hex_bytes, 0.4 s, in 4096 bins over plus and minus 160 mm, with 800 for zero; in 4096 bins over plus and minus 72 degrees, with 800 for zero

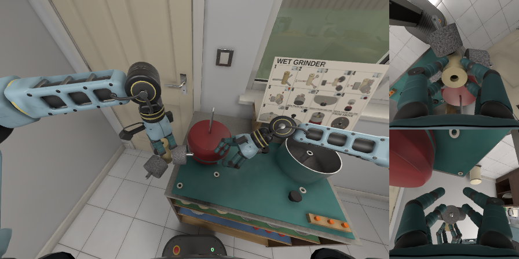R 102 431 258, -73 68 -5, 12 6 -99, 31, tips 19 -24 131, 19 24 131, -19 23 131, -19 -23 131. L -104 351 251, 0 100 0, -60 0 80, 18, tips 19 18 130, 19 -17 130, -19 -16 130, -19 16 130. Base. Camera 1442, 0 73 68, 100 0 0

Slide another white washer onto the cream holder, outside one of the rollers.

828822898717A3F61BB8080080080080080080080080080080080080080B802805800800800F8F800800800800800800800800800800800800800800800
